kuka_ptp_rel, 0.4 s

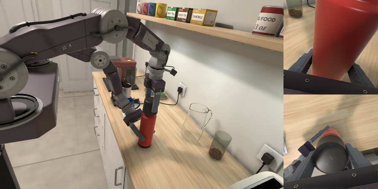R joints -19 64 53 0 63 -161, 546 -25 250, 0 0 -100, -1 -100 0, 72. L joints -2 100 62 108 55 20, 550 -34 70, 39 -79 -47, -90 -44 0, 74. Torso joints 887. Camera 214 -605 647, 38 80 -46, 92 -38 11

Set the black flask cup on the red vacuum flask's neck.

R: PTP_REL {A1 0.08, A2 0.77, A3 1.15, A4 0.15, A5 -2.23, A6 5.34}
R: GRIP(50.1)
L: PTP_REL {A1 0.00, A2 0.08, A3 -0.19, A4 -0.10, A5 -0.04, A6 0.16}
L: GRIP(50.3)
